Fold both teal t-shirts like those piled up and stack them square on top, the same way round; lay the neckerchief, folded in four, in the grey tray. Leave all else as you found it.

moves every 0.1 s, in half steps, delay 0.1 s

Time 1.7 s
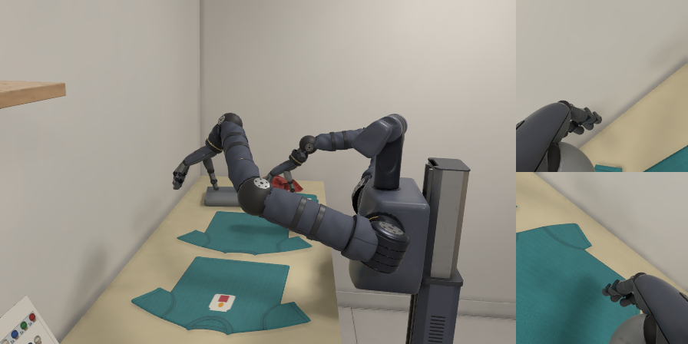C514 R524639717500600500401500516096t515488623i521606624m504606625r487607622l472604602e627580710 L456605617500600500599500484096t515512623i521394624m504394625r487393622l472396602e501590542

hold
Re503514507
Re505534515
Re505546519
Re503546519
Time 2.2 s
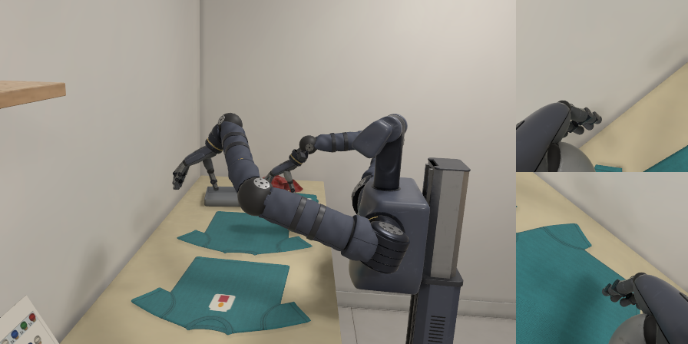C514 R524639717500600500401500516096t515488623i521606624m504606625r487607622l472604602e628583711 L456605617500600500599500484096t515512623i521394624m504394625r487393622l472396602e501590542

Re501548518
Re499548518
Re497546516
R494502491t500508501i500492501m500492500r500492500l500494503e491536515 L497506495t500492501i500508501m500508500r500508500l500506503
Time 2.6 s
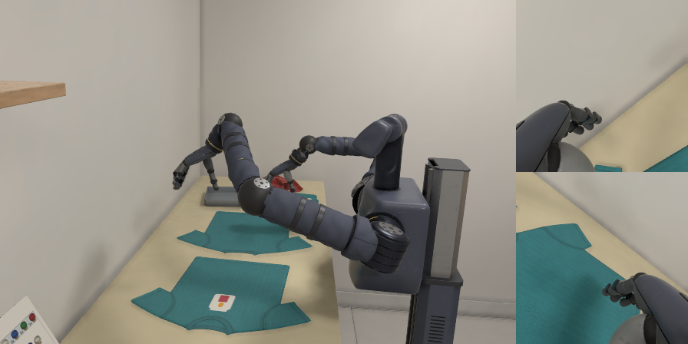C514 R524639717500600500401500516096t515488623i521606624m504606625r487607622l472604602e628593715 L456605617500600500599500484096t515512623i521394624m504394625r487393622l472396602e501590542

R481506478t500512501i500488501m500488500r500488500l500491505 L490514488t500489501i500512501m500512500r500512500l500509505
R469508466t500512501i500487501m500488500r500488500 L483522481t500488501i500513501m500512500r500512500
R465510459t500512500i500489500m500488500r500488500l501494503 L480530476t500488500i500511500m500512500r500512500l501506503
R459512454t500512500i500489500m500488500r500488500l501491503 L480534474t500488500i500511500m500512500r500512500l501509503
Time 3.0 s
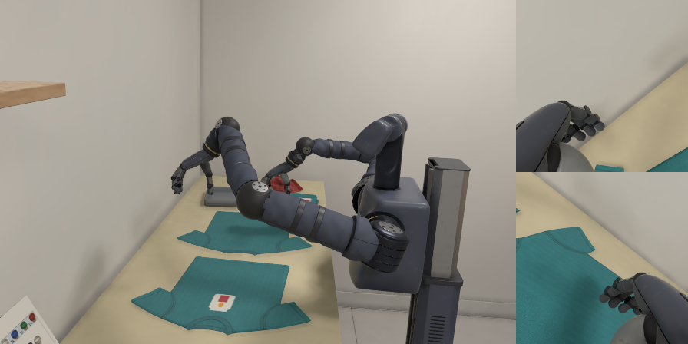C514 R520640712500600500401500516077t515500624i521592626m504594625r488594622l472596607e624600719 L453609614500600500599500484078t515500624i521408626m504406625r488406622l472404607e500592540

R456512452t500512500i500490500m500488500r500488500l501490502 L479534472t500488500i500510500m500512500r500512500l500510502
R452514449t500503500i500499500m500499500r500495500l500492501 L477538472t500497500i500501500m500501500r500506500l500508501
R449516444t501512499i500495499m500497499r500495500l499495499 L473540469t500487499i500505499m500503499r500505500l499505499
R445516442500502500500t500503500i500496500m500496500l499501498 L471542467t500497500i500504500m500504500l499499498
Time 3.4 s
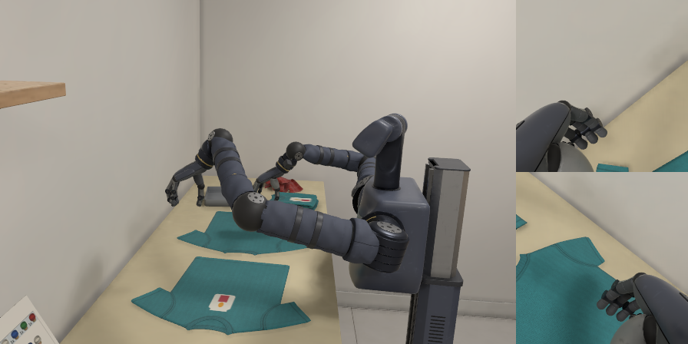C514 R510643701500600500401500516057t515511624i521583626m504584625r488582622l474582611e610610724 L448617608500600500599500484057t515489624i521417626m504416625r488418622l473418611e499597534

R444516439t500502500m500495500l499501498 L471542467500502500500t500497500m500505500l499499498
R442516437t500503500i500497500m500499500l500500499 L470546464t500497500i500503500m500501500l500500499
R442518435t500499500i500499500m500499500 L470546464t500501500i500501500m500501500
R441518433 L470546464
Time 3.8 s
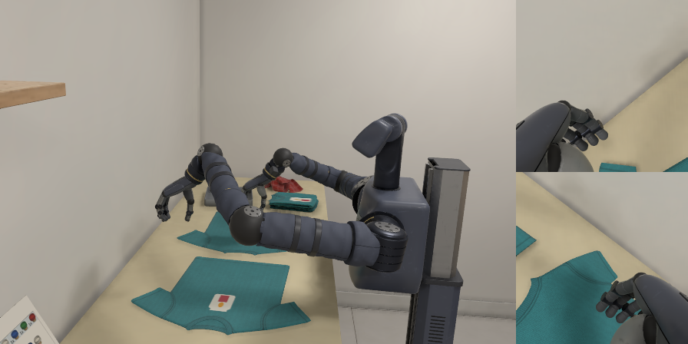C514 R497647688500600500401500517046t515517624i521578625m504580625r488579622l473582609e588628724 L442626601500600500599500484046t515482624i521422625m504420625r488421622l472418609e497603527

R441518433 L470548462
R441518433 L470548462e501520470
R440518435 L470546464
R440516435 L470544464
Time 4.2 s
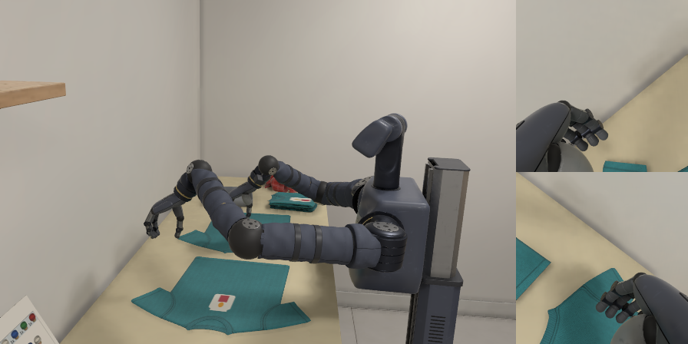C514 R484651674501600500401501517048t515515624i521578626m504579625r488579622l473581609e566638716 L435637593500600500599500484048t515484624i521422625m504421625r488421622l473419609e497609521

R442516437 L472546465
R444516439500502502500 L472544465
R448516440e443506455 L473542467
R451516443 L473540469500502502500
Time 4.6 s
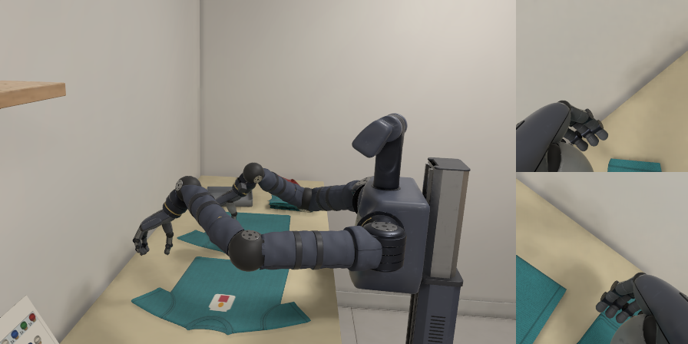C514 R471655660500600500402500517048t515515624i521578626m504579625r488579622l473581609e550642706 L429646585500600500599500483048t515485624i521422625m504421625r488421622l473419609e498615516

R452514447 L475538471
R454514451 L478536474
R459512454 L480532474
R465510459 L482528477
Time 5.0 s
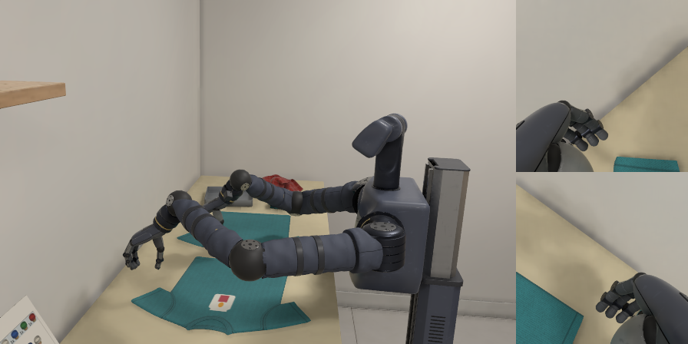C514 R461658649500600500402500517048t515515624i521578626m504579625r488579622l473581609e540643696 L423655579500600500598500483048t515485624i521422625m504421625r488421622l473419609e498619513

R468510464 L483524481
R476506475 L488518488
R490502490
L500500498
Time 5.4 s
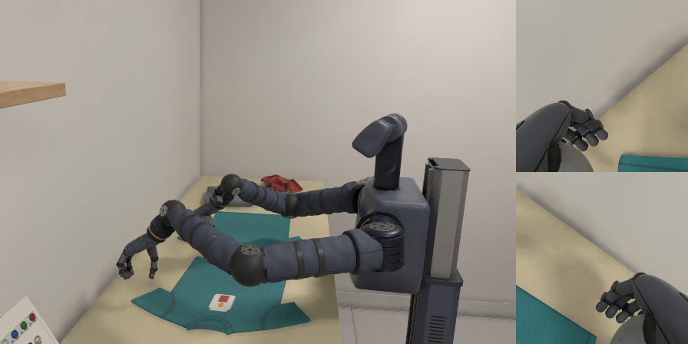C514 R455659642500600500402500517048t515515624i521578626m504579625r488579622l473581609e534643689 L420660576500600500598500483048t515485624i521422625m504421625r488421622l473419609e499622512

hold
hold
hold
R506512503 L504512499
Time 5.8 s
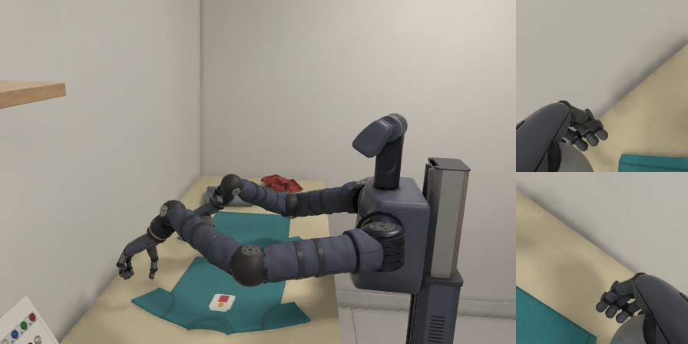C514 R455659642500600500402500517048t515515624i521578626m504579625r488579622l473581609e534643689 L420659576499600500598500483048t515485624i521422625m504421625r488421622l473419609e499622512

R511524508 L511524498
R512534510 L515534497
R512536510 L517536497
R510538510 L515538497e504512487
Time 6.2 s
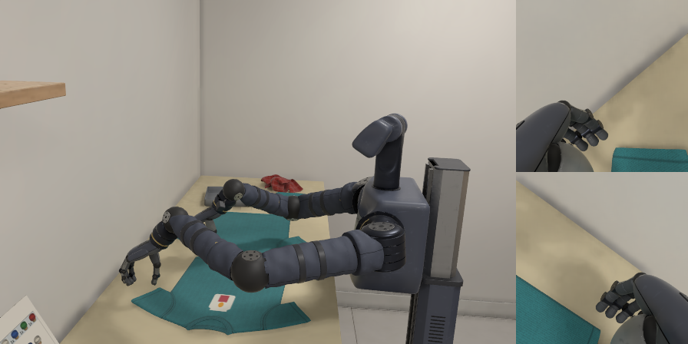C514 R457665644500600500402500517048t515515624i521578626m504579625r488579622l473581609e536646691 L422665575499600500598501483048t515485624i521422625m504421625r488421622l473419609e499625510

R509536508 L509536495
R505532505 L507534497
R504530503e509506506 L504530501
R502526500 L502526500
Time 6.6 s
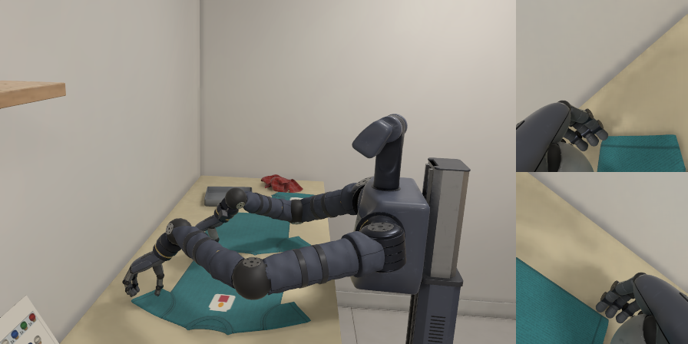C514 R458673645500600500401500517048t515515624i521578626m504579625r488579622l473581609e540650693 L424673574500600500598500483048t515485624i521422625m504421625r488421622l473419609e500628508

R502522500 L500522500
R500518500 L500518500
R500514502 L500512500
L500506500
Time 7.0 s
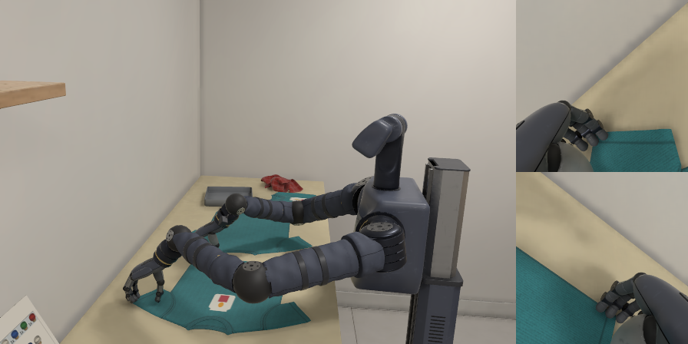C514 R458677645500600500402500517048t515515624i521578626m504579625r488579622l473581609e541651693 L424677574500600500598500483048t515485624i521422625m504421625r488421622l473419609e501630508

hold
R500502500
Rt499500500
Rt499504500i500496500m500496500r500496500l500496500 Lt500496500i500504500m500504500r500504500l500505500
R502504498t500505500i500495500m500495500r500495500l500495500 L502504500t500495500i500505500m500505500r500505500
R504506499i500495500r500495500l500495500 L506506499i500505500m500505500r500505500l500505500
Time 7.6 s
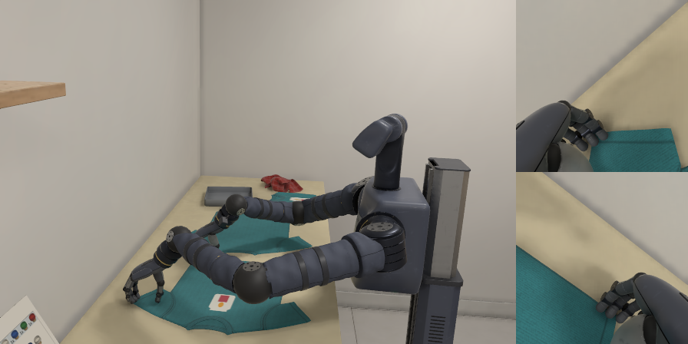C514 R459678645500600500402500517047t515516624i521577626m504578625r488578622l473580609e541651693 L424677574499600500598501483047t515484624i521423625m504422625r488422622l473420609e501630508

R506506499t500504500i500495500m500495500r500495500l500495500 L506506499t500496500i500505500m500505500r500505500l500505500
R506506499t500504500i500495500m500495500r500495500l500495500 L506506499500500498500t500496500i500505500m500505500r500505500l500505500
R506506501t500504500i500494500m500495500r500495500l500495500 L506506499t500496500i500505500m500505500r500505500l500505500
R506506501t500504500i500494500m500495500r500495500l500495500 L507506497t500496500i500505500m500505500r500505500l500505500
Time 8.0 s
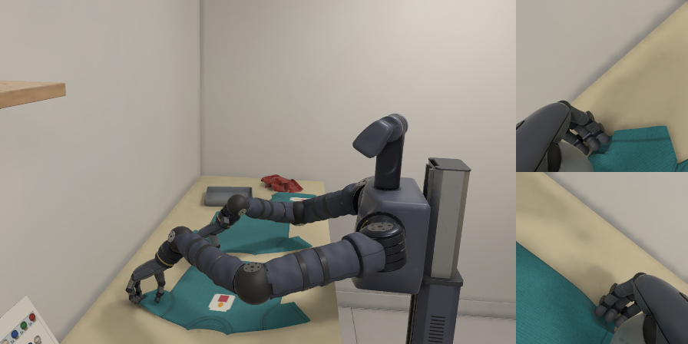C514 R460678645500600500402500517035t515521624i521571626m504571625r488571622l473573609e542652693 L426677574499600500598501483035t515479624i521429626m504429625r488429622l472427609e501631507

R506506499t500504500i500494500m500495500r500495500l500495500 L507506497t500496500i500505500m500505500r500505500l500505500
R506506499t500504500i500494500m500495500r500495500l500495500 L505506497t500496500i500505500m500505500r500505500l500505500
R506506499t500504500i500494500m500495500r500495500l500495500 L504506499t500496500i500506500m500505500r500505500l500505500
R506506499t500504500i500494499m500495500r500495500l500495500 L506506499t500496500i500505500m500505500r500505500l500505500
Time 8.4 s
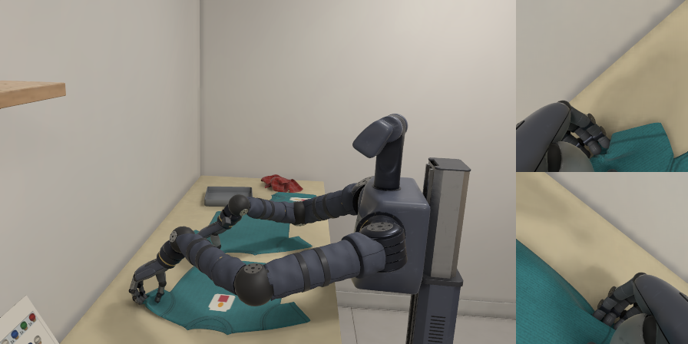C514 R461678645499600500402500517024t515525624i521563626m504565625r488565622l472567609e542652694 L427677574499600500598501483024t515474624i521435626m504435625r488435622l472434609e502631506

R506506499t500504500i500494499m500495500r500495500l500495500 L507506497t500496500i500506500m500505500r500505500l500505500
R506506499t500504500i500495500m500495500r500495500l500495500 L507506497t500496500i500506500m500505500r500505500l500505500
R506506501t500503500i500496500m500495500r500494500l500495500 L507506497t500496500i500506500m500505500r500505500l500505500
R506506501t500503500i500495500m500496500r500494500l500495500 L506506499t500496500i500506500m500505500r500505500l500505500
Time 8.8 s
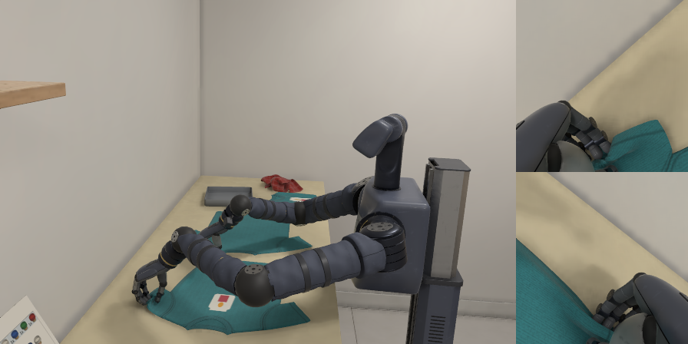C514 R462678645500600500402500517012t515531624i521557625m504558625r488559622l472560609e543652694 L428677574499600500598501483012t515469624i521442626m504441625r488441622l472440609e502631505

R506506499t500503500i500495500m500495500r500494500l500495500 L506506499t500496500i500506500m500505500r500505500l500505500
R506506499t500503501i500495500m500495500r500494500l500495500 L506506499t500495500i500506499m500505500r500505500l501505500
Rt500504500i500494499m500495500r500494500l500495500 Lt500495500i500507498m500505500r500506500l501505500
Rt500505500i500494498m500495500l500495500 Lt500494500m500505500r500506500l500505500
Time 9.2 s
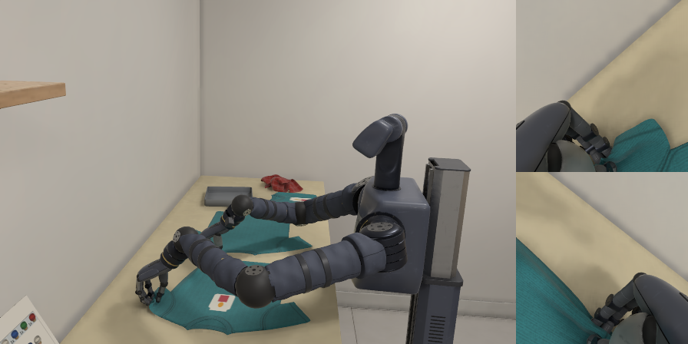C514 R463677645499600500402499517004t515534624i521553626m504553625r487551622l472554609e544652695 L429677574500600500598501483002t515465625i521448626m504447625r488447622l472446609e502631504

Rt500507499m500494499 Lm500505500
Rt500503499i500497499m500499499l501498500 L500508498t501486495i499508497m500504498
Rt501514496i499491497m500497498 L500508498t503474490i498515494m500507496
Rt502525490i498485494m501494496 Lt504466484i498520491m501509495
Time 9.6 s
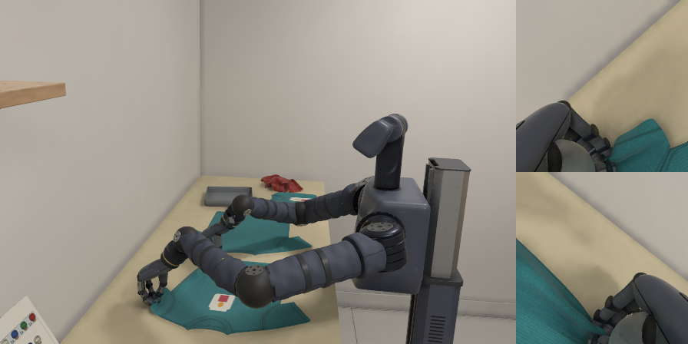C514 R464677644499600500402499517001t515535625i522551626m504550626r488547622l472549609e544652695 L430677574500600500598500483000t515464626i521449626m504451626r488453622l472451609e502631504

Rt504532485i497481491m501491495
hold
Rt503531486
hold
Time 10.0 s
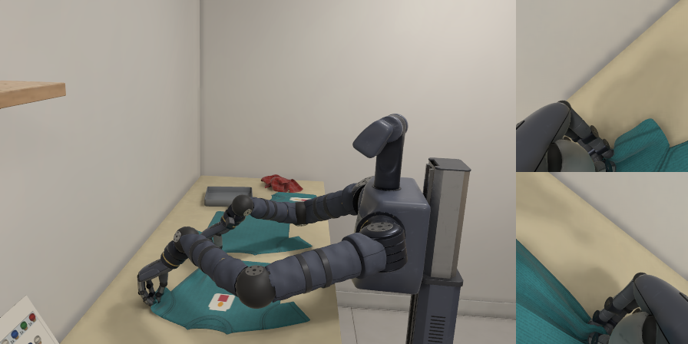C514 R464678644500600500402500517000t515537624i522551626m504550625r488547622l473549609e544653695 L430677574500600500598500483000t515463625i520449626m505451626r488453622l472451609e502631504

R498502502 L500498500
R498496502 L500486500500500502500
R498490502502500502500 L498474500
R498482500501500504500 L500464500501500504500
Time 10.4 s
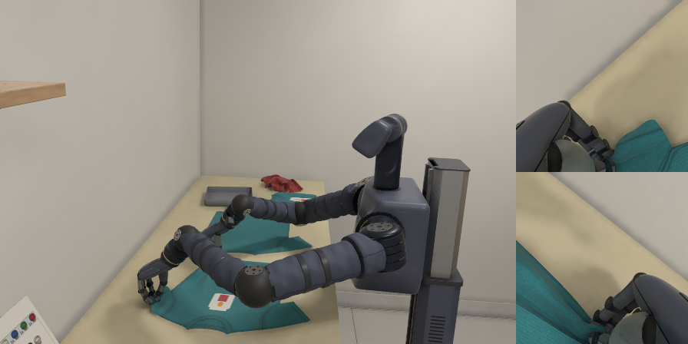C514 R463677645500600500402500517000t515537624i522551626m504550625r488547622l473549609e543652695 L430676574499600500598501483000t515463625i520449626m505451626r488453622l472451609e502631504

R496478499 L500458502
R494478501501500504500 L498454502499500504500e499474496
R490478500 L498454502499500504500
R489474502499500504500 L498452502501500504500
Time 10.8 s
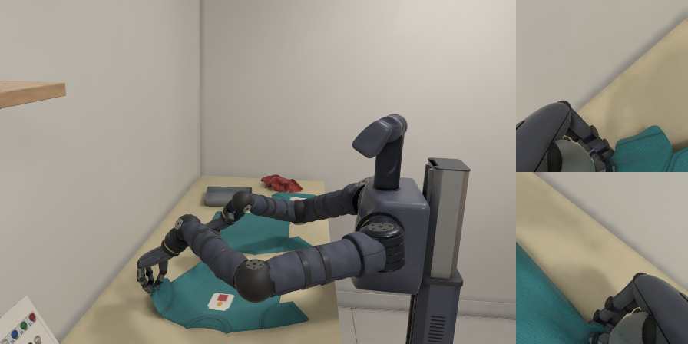C514 R462673645497600501402497517000t515537624i522551626m504550625r488547622l473549609e542651695 L429667574496600500598504483000t515463625i520449626m505451626r488453622l472451609e502627503

R487470502501500506500 L496450501503500507500
R487470502503500509500 L496448499502500511500
R484468501502500511500 L496448501502500513500
R482464501502500514500 L494446501502500513500
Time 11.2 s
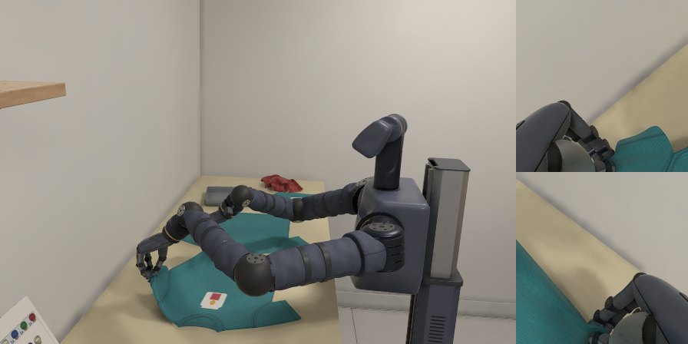C514 R459666645492600502402492517000t515537624i522551626m504550625r488547622l473549609e541649694 L428656574490599502598510483000t515463625i520449626m505451626r488453622l472451609e502623502

R479464502502500514500 L490444500502500514500
R475464504502500514500 L489444502502500514500
R471464505503500515500e492484501 L487444504503500515500e500476498
R467462504503500517500e490482498 L485446503503500515500
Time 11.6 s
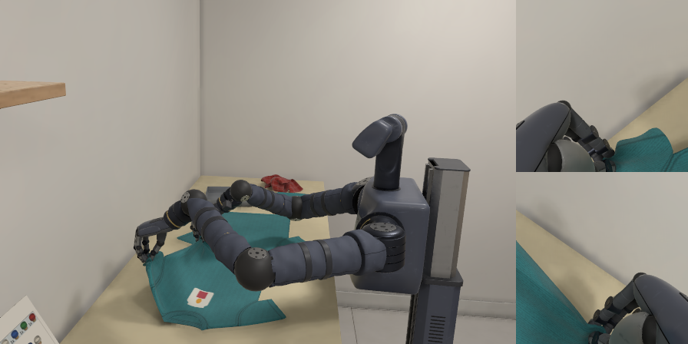C514 R454658646481598503403481517000t515538624i522551626m504550626r488547622l473549609e539647694 L426643575480598503596521483000t515463625i520449626m505451626r488453622l472451609e502619502

R464462506501500516500 L486446502502500514500
R462460506502500514500 L483446503502500514500
R460462505503500515500 L481446503502500514500
R458462507503500515500 L481450503504500513500
